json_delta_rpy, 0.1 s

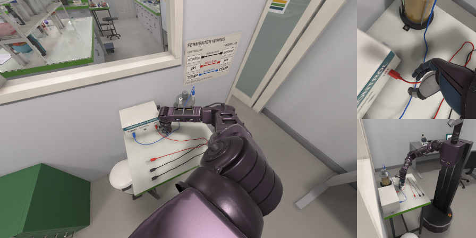R 468 -294 74, 45 48 -76, -32 -70 -63, 24, tips 12 21 104, 20 58 105, 5 58 105, -9 34 55, -18 34 49. Base. Head -48 51. Camera 103 -59 704, 42 -47 -77, -74 -67 0

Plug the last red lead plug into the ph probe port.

{"arm": {"position": {"x": -4.1, "y": 1.1, "z": 3.0}, "rotation": {"roll": -2.2, "pitch": -1.1, "yaw": 5.1}}}
